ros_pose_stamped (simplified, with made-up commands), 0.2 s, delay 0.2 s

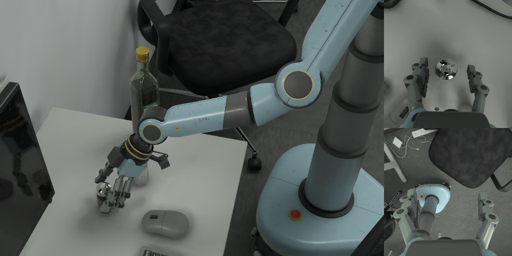R 516 -241 959, 0 0 -100, 0 -100 0, 104. L 458 677 799, 40 40 -82, 71 -70 1, 74. Camera -50 1356 1870, 27 -65 -71, -91 -41 2
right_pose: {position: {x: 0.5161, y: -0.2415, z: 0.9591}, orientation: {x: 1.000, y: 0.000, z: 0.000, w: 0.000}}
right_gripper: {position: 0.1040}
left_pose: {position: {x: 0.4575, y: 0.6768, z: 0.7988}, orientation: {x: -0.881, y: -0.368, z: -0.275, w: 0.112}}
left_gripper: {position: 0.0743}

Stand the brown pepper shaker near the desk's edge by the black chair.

right_pose: {position: {x: 0.5159, y: -0.2413, z: 0.9589}, orientation: {x: 1.000, y: 0.000, z: 0.000, w: 0.000}}
left_pose: {position: {x: 0.4638, y: 0.6834, z: 0.7859}, orientation: {x: -0.881, y: -0.368, z: -0.275, w: 0.112}}
left_gripper: {position: 0.0384}
